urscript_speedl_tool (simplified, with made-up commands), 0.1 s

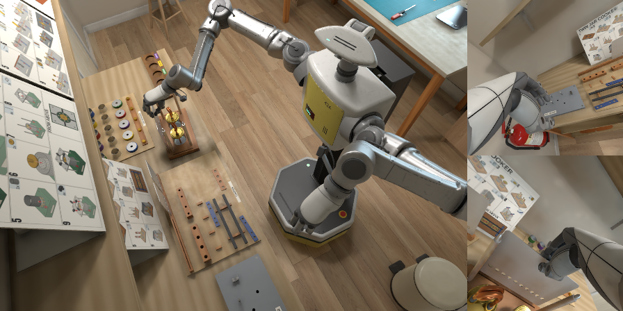R -441 1014 853, -29 96 1, -90 -27 -34, 0, tips 18 47 132, 25 60 136, 7 61 137, -11 44 63. L 130 806 273, 0 100 0, 76 0 65, 35, tips 14 -25 134, 26 -77 136, 7 -77 135, -11 -43 71. Base. Camera 2061, -7 85 52, 100 8 0

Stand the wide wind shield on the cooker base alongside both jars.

right: speedl(in_tool([-0.011, -0.001, 0.024, 0.01, -0.19, -0.06]), a=5)
right: rq_move(255)
right: set_thumb([0.000, 0.000, 0.000])
right: set_index([0.000, 0.000, 0.000])
right: set_middle([0.000, 0.000, 0.000])
right: set_ring([0.000, 0.000, 0.000])
left: speedl(in_tool([0.000, 0.000, 0.000, 0.00, 0.00, 0.00]), a=5)
left: rq_move(169)
left: set_thumb([0.000, 0.000, 0.000])
left: set_index([0.000, 0.000, 0.000])
left: set_middle([0.000, 0.000, 0.000])
left: set_ring([0.000, 0.000, 0.000])
set_base([0.000, 0.000, 0.00])
